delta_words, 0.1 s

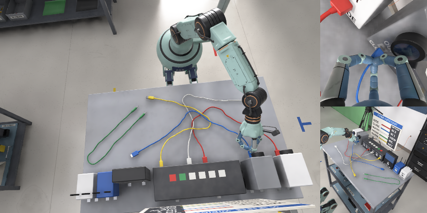R 340 907 159, 7 74 -67, -89 -26 -37, 1, tips 0 -9 134, 5 3 131, -8 6 134. Base. Camera 948, -6 92 39, 100 7 0

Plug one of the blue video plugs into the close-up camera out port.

R away 2 close 1t500507495i494497496m509493493 B500500500
